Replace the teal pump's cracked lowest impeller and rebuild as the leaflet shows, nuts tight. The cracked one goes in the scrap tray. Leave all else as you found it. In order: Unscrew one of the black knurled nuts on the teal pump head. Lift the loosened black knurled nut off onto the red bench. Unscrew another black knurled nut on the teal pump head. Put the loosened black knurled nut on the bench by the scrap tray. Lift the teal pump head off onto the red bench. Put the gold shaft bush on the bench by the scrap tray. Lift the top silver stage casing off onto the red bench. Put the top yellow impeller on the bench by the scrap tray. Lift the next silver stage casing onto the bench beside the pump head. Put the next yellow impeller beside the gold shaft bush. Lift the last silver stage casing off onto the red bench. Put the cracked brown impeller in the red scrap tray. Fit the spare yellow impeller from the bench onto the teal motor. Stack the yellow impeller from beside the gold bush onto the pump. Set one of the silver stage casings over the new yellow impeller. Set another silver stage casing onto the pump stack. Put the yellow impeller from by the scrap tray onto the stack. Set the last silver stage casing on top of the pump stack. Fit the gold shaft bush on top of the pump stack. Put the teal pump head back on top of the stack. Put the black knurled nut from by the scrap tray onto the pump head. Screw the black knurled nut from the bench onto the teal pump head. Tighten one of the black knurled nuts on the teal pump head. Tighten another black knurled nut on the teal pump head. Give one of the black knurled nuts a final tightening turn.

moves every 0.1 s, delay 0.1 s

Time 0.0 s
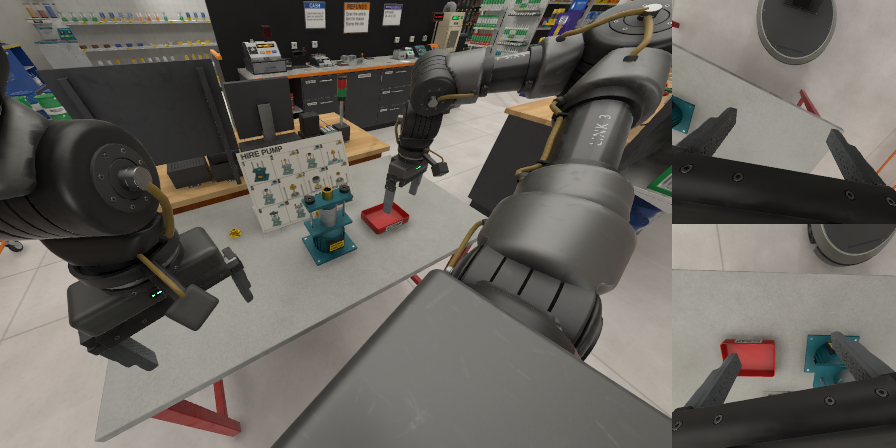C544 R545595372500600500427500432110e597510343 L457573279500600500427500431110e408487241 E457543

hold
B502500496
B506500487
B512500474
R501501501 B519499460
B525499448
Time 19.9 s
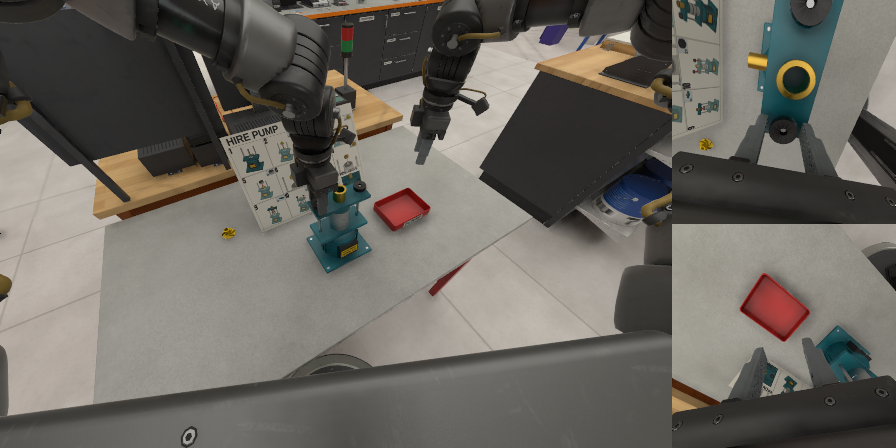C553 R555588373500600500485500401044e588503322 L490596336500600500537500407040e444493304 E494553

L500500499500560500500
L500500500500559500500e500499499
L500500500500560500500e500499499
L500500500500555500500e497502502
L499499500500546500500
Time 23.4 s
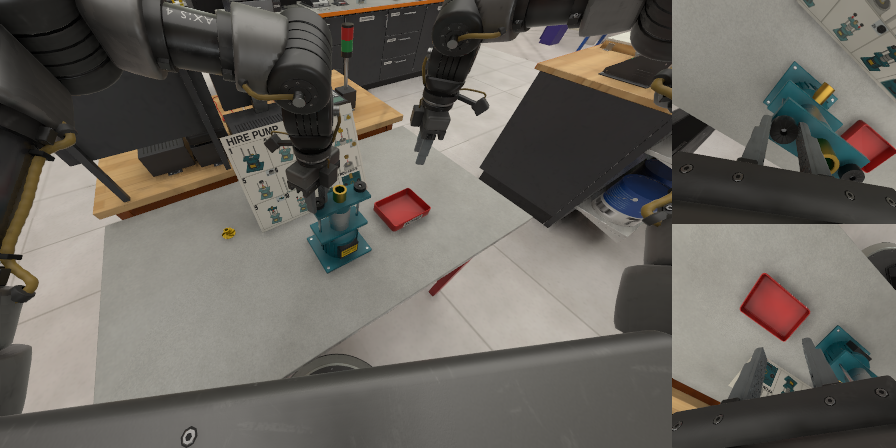C553 R555588372500600500485500401044e589503322 L490596336500600500548500587031e435508313 E494553

L501499500500441500500e501495498
L501499500500440500500
L501499500500440500500e500498499
L501499500500440500500e500499499
L501499500500446500500
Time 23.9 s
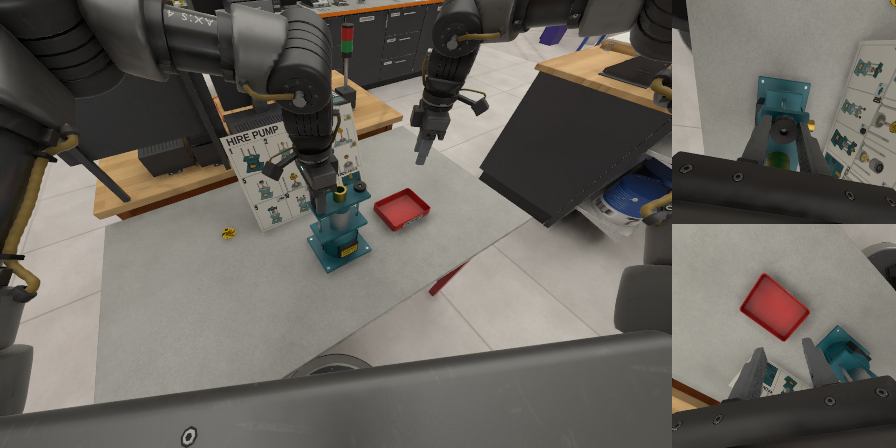C553 R555589372500600500485500401044e589504322 L490596336500600500448500586031e436508313 E494553

L501499500500454500500
L501499500501469500500
L501499500501484500500
hold
hold
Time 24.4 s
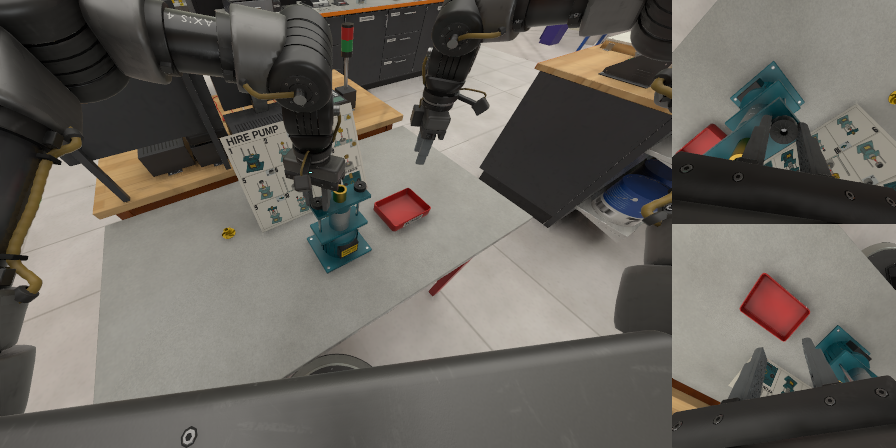C553 R555588372500600500485500401044e589503322 L490596336500600500406500535031e435510314 E494553

hold
L501499500500501500515
L501499500500501500509
hold
hold
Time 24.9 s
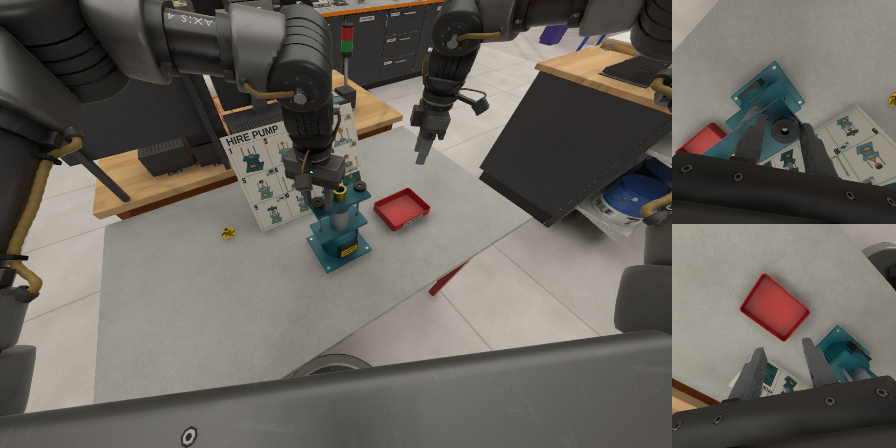C553 R555588373500600500485500401044e588503322 L490595336500600500406500535040e435511314 E494553

L499500500500507500500
L499500500500521500500e502493497
L499500500500536500500
L500500500501550500500
L500500499501557500500e504488494
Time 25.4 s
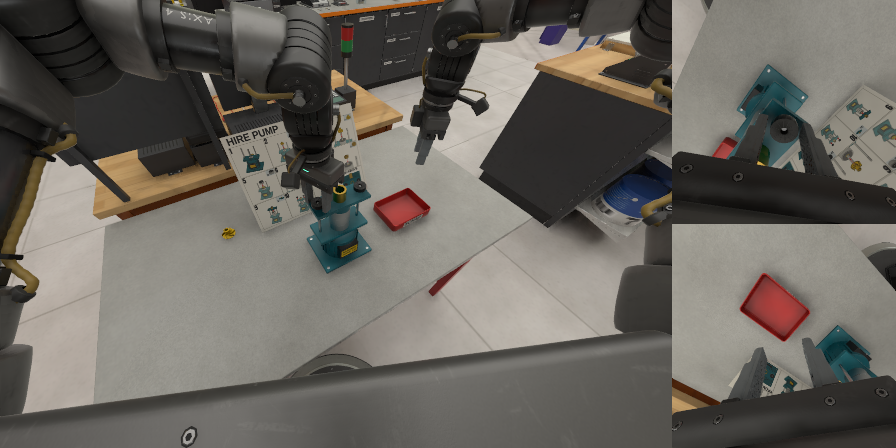C553 R555588373500600500485500401044e589503322 L490596336500600500424500565040e435508313 E494553

L500500499500559500500
L500500500500560501500
L500500500500560500500
L500499500500560500500e506487492
L500499500500560500500
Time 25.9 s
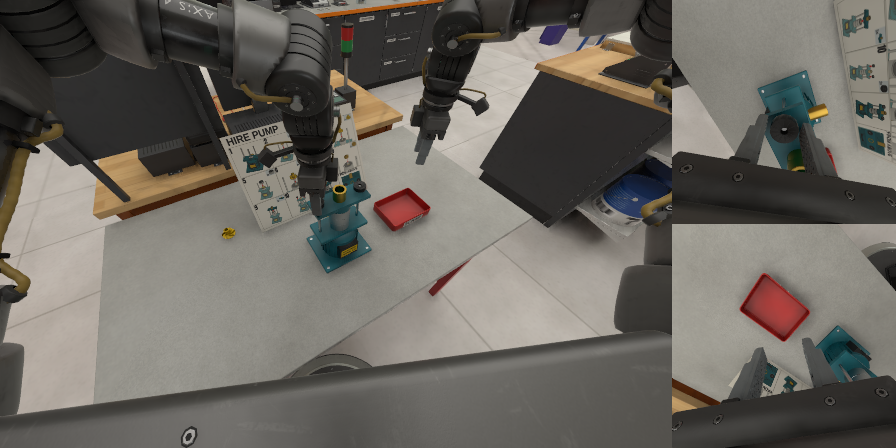C553 R555588373500600500485500401044e588503322 L490596336500600500517500599040e437503311 E494553

L500499500500560500500
L500500500500559500500e507488492
L499500500500559500500
L499500499500560500500
L500500500500560500500
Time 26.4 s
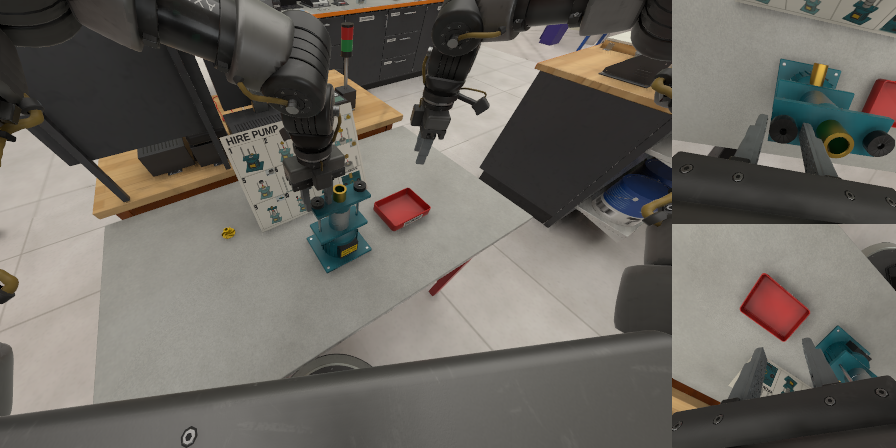C553 R555588373500600500485500401044e588503322 L490595336500600500593500536040e441497307 E494553

L500500500500560500500e510488491
L500499500500559500500
L500499500501560500500e503494496
L500500499500560499500e497501501
L499500500500559500500
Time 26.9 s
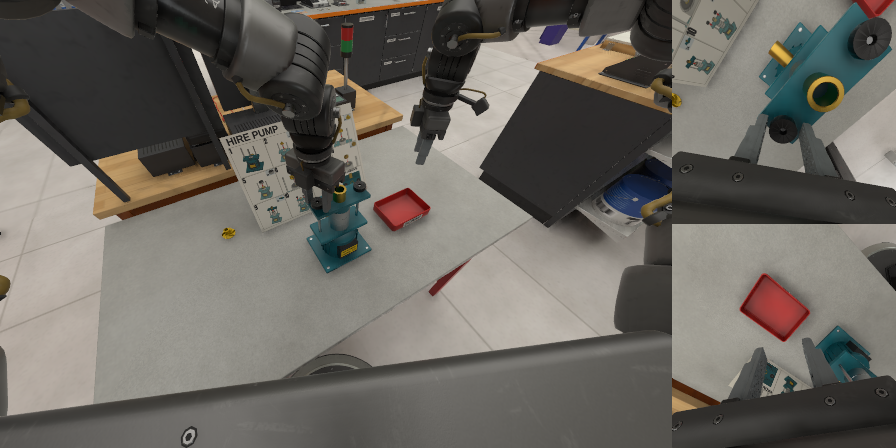C553 R555588373500600500485500401044e588503322 L490595336500600500578500437040e445492303 E494553

L499500500500559500500e500501500
L500500500500560500500
L501500500500559500500e497502502
L500499500500560500500e499501502
L500500500500559500500e498501502
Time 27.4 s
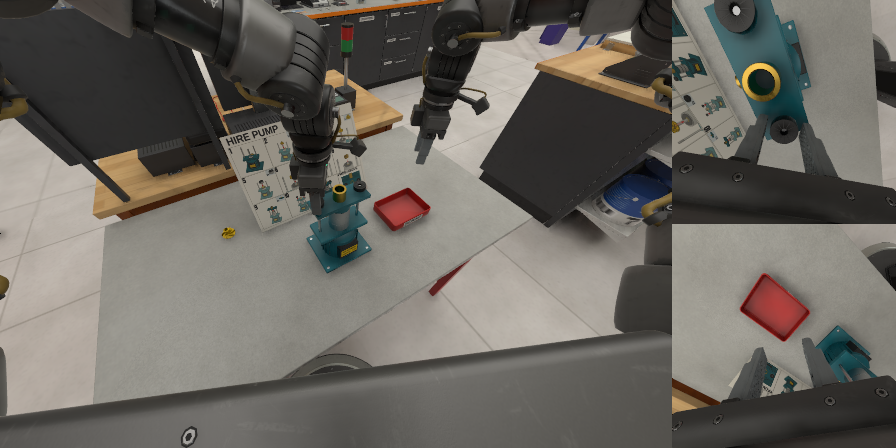C553 R555588373500600500485500401044e588503322 L490595336500600500485500401040e445492303 E494553

L500500500500560500500e501500500
L500500499500554500500e500501500
L500500499500546500500
L500500500500532500500
hold
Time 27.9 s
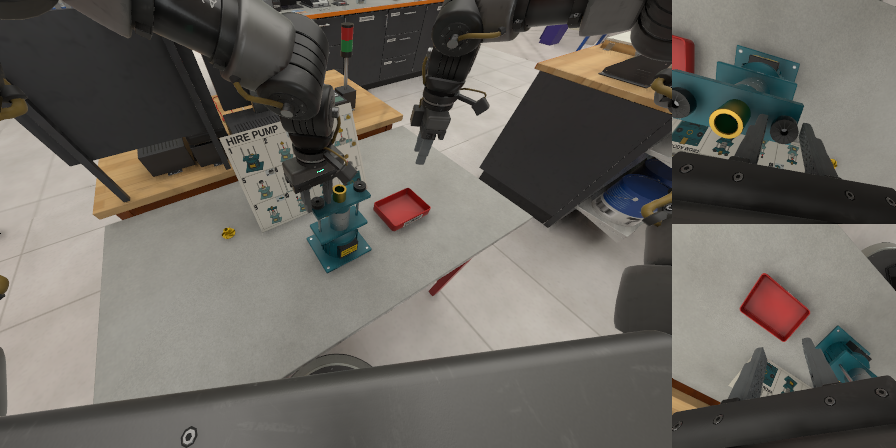C553 R555588373500600500485500401044e589503322 L490595336500600500413500451040e444492303 E494553

L500499500500504500500
hold
L500500500500500500479
hold
hold
hold
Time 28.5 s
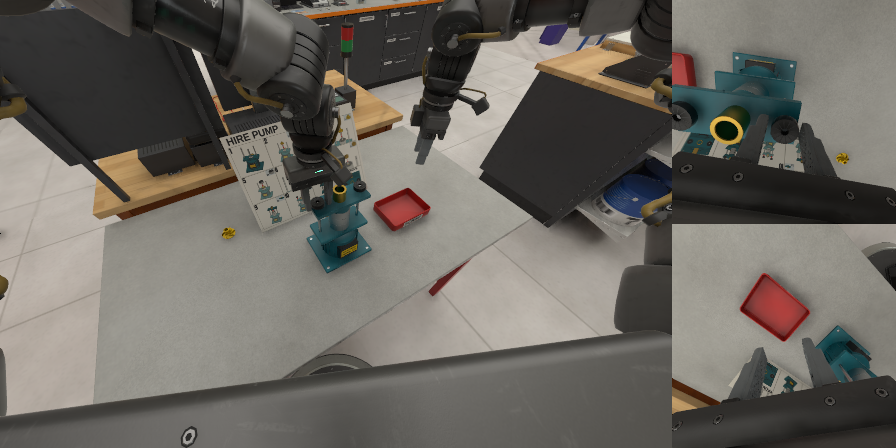C553 R555588373500600500485500401044e589503322 L490595336500600500409500458032e445492303 E494553

hold
hold
L500500500500492500500
L500500500500479500500
L500500500500464500500
L500500500500451500500
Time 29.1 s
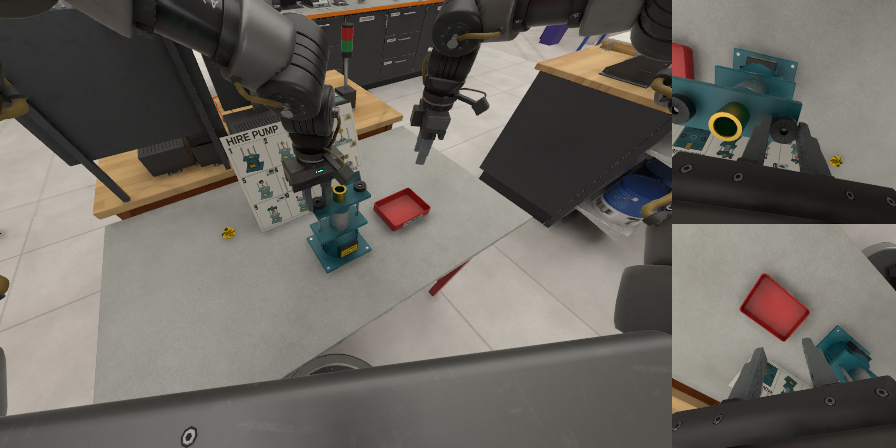C553 R555588373500600500485500401044e589503322 L490595336500600500415500447031e444492303 E494553

L500499500500443500500
L500499500500441500500
L500499500500440500500
L501499500500441500500
L501499500500441500500e494509506
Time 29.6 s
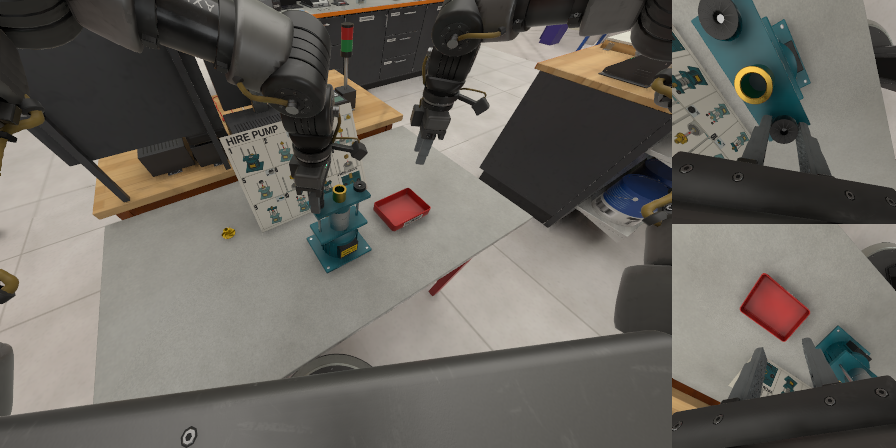C553 R555588372500600500485500401044e589503322 L490595336500600500494500400031e440498307 E494553

L501499500500440500500
L501499500500441500500
L500499500500441500500
L500499500500440500500
L500499500501440500500e495510505
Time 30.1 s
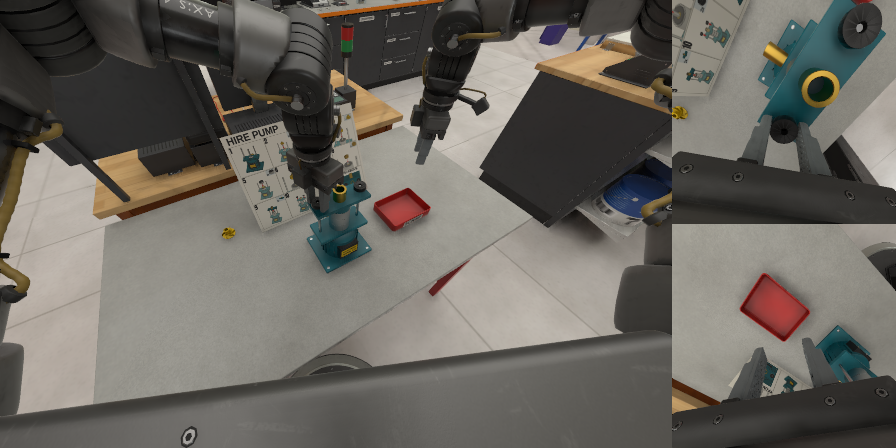C553 R555588372500600500485500401044e589503322 L490595336500600499583500444031e437504311 E494553

L500499500501440500500
L501499500500441500500e498505503
L501499500500440500500e499501501
L501499500500440500500e499501500
L501499500500440500500e500498499
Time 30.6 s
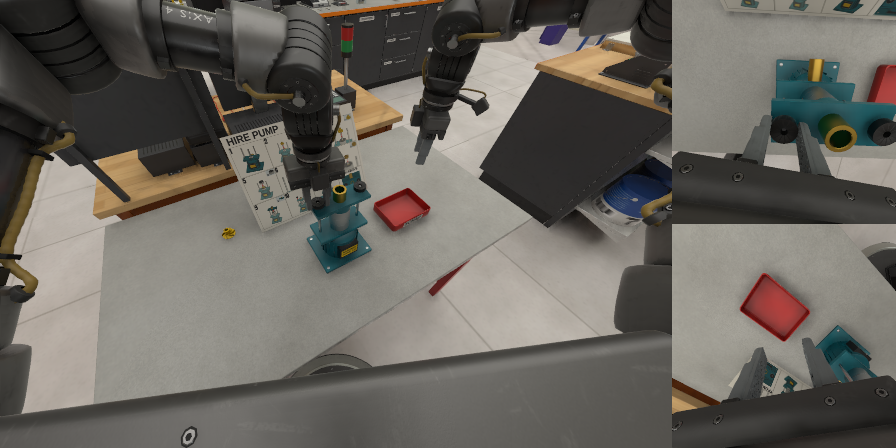C553 R555588373500600500485500401044e589503322 L490596336500600500590500543031e436508313 E494553

L501499500500441500500
L501499500500441500500e500498499
L500499500500441500500e499499499
L501499500500440500500e500498499
L500499500500440500500e499499500
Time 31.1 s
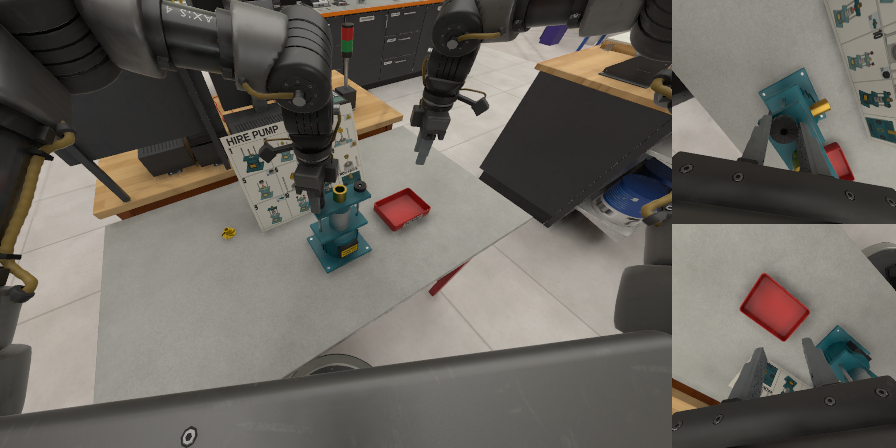C553 R555588372500600500485500401044e589503322 L490595336500600500509500600031e436508313 E494553

L501499500500440500500e500498499
L501499500500440500500e501498499
L501499500500445500500
L500499500500454500500
L500499500500469500500e498503501
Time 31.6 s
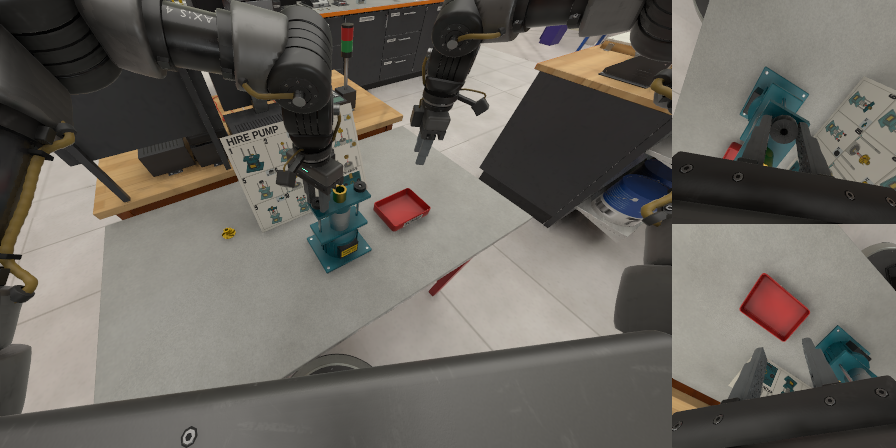C553 R555588373500600500485500401044e589504322 L490595336500600500419500559031e435508313 E494553

L500499500500484500500
hold
hold
hold
L501499500501501500515
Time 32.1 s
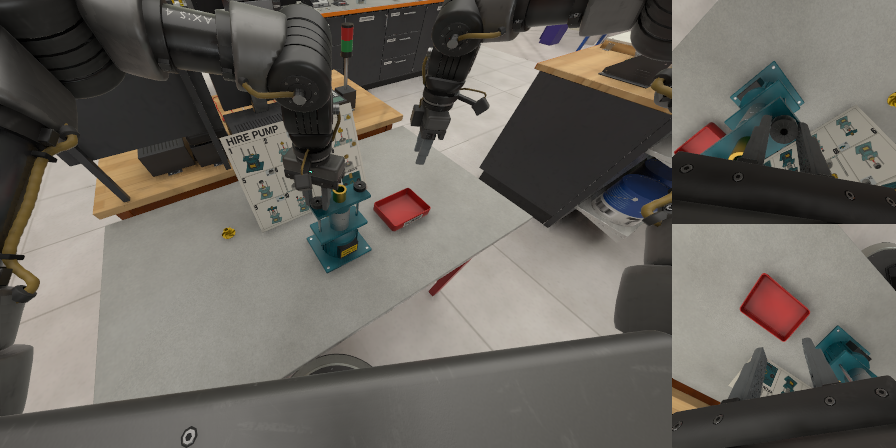C553 R555588373500600500485500401044e589503322 L490595336500600500406500534031e435509314 E494553

L501499500501501500509
L500499500500500500500
hold
hold
hold
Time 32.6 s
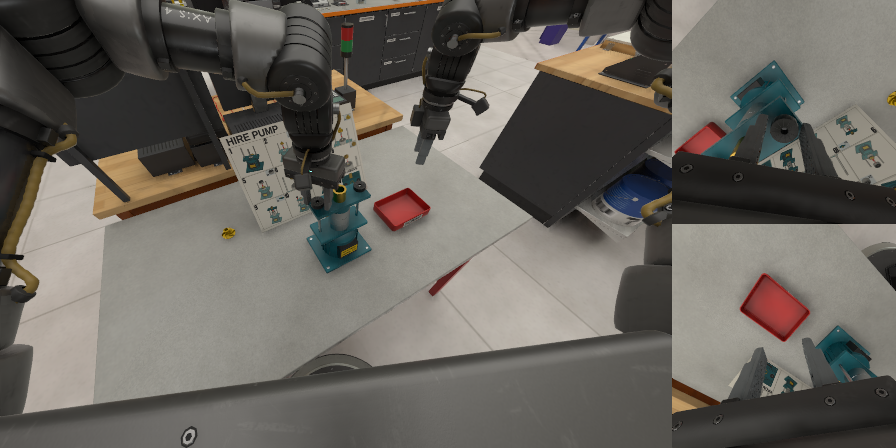C553 R555588373500600500485500401044e588503322 L490595336500600500406500534040e435509314 E494553

L500500500500508500500
L500500499500521500500
L500500499500536500500
L500500500500549500500
L500500500500557500500e505488494
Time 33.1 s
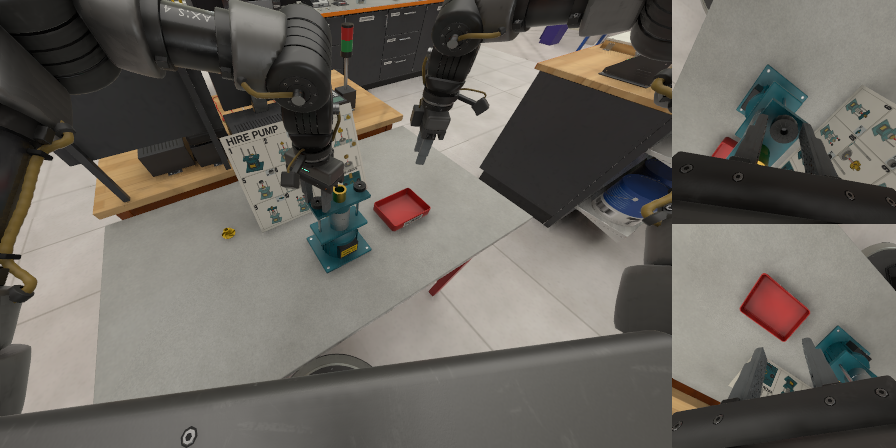C553 R555588373500600500485500401044e588503322 L490595336500600500423500564040e435508313 E494553

L500500500500560500500
L500500499500559500500
L501500499500559500500e505488493
L500500500501559500500
L500499500500560500500
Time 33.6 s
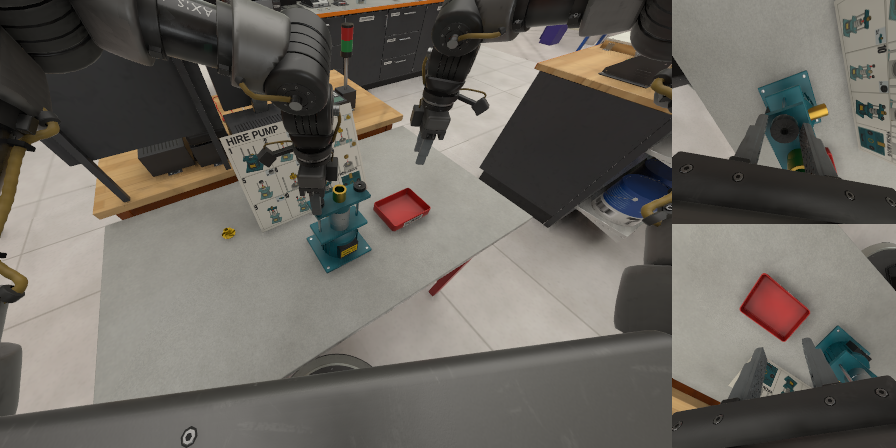C553 R555588372500600500485500401044e589503322 L490595336500600500516500599040e437502310 E494553

L500499500500559500500e507488492
L500499500500559500500
L500500500500560500500
L500500500500560500500e508488492
L499500500500560500500
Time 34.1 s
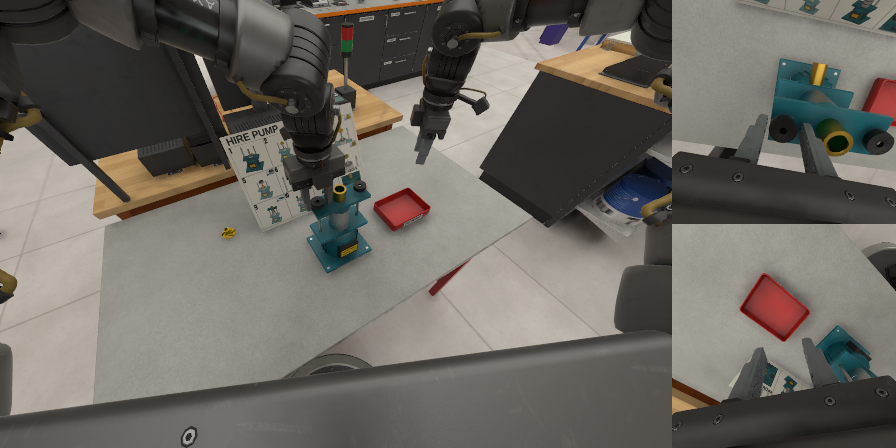C553 R555588373500600500485500401044e588503322 L490595337500600500593500536040e441496306 E494553

L499500500500559500500
L500500500500559500500
L500499500500559500500e502496496
L500499499500560500500e498501500
L500500500500560499500e496502502
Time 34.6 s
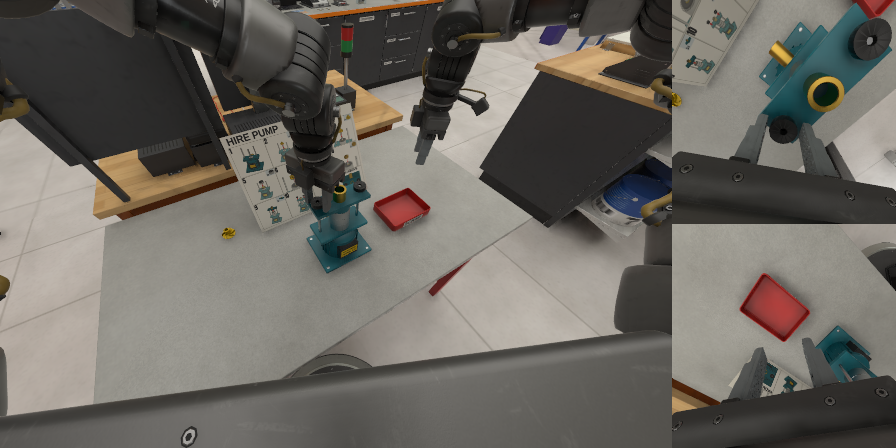C553 R555588373500600500485500401044e588503322 L490595336500600500578500437040e445492303 E494553

L500500500500559500500e499500501
L500500500500560500500
L500500499500559500500e501499499
L500500500500559500500e498502501
L500500500500560500500
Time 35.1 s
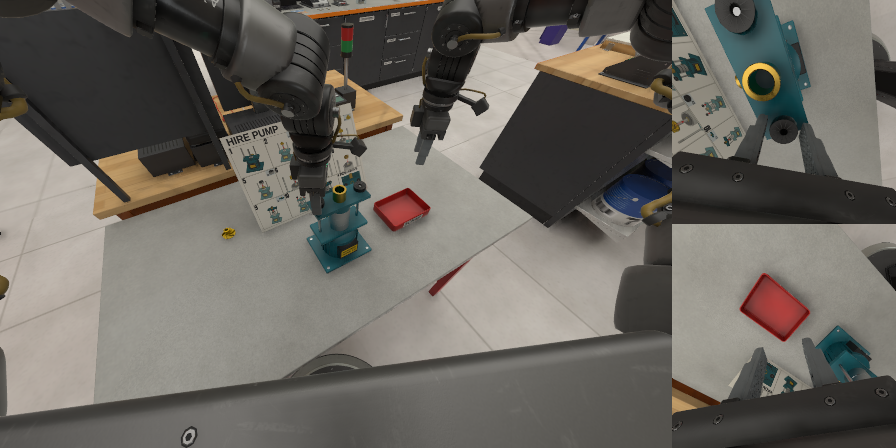C553 R555588373500600500485500401044e588503322 L490595336500600500485500401040e445492303 E494553

L499500500500560500500e500500500
L500500500500554500500
L500500500500546500500
L500500500500531500500
L500499499500515500500
